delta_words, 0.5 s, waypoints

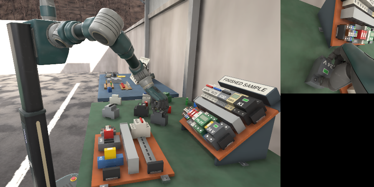R 100 327 825, 0 100 0, 87 0 -50, 24, tips 15 20 124, 16 75 125, 6 44 71, -10 40 63, -21 39 57. Base. Camera 390, 0 27 96, 100 0 0

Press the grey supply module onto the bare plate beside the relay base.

R left 17 up 71 near 33 cw 13 close 15t501517497i502483497m500500495r500500496l500500496 B500500500
